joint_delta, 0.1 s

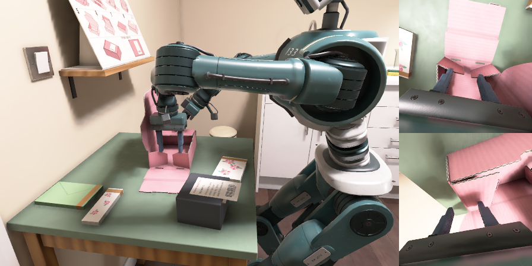R joints 80 43 -96 119 37 -72 83, 505 -125 866, 65 7 -76, -8 100 2, 56. L joints 98 19 -111 89 99 -72 -19, 472 54 850, -1 0 -100, 100 6 -1, 56. Torso joints 337. Base. Camera 186 785 1217, 23 -90 -37, -97 -24 -2

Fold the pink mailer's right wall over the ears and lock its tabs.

R499497498493502501496501 L487498490499484519504499 T499 B500500500
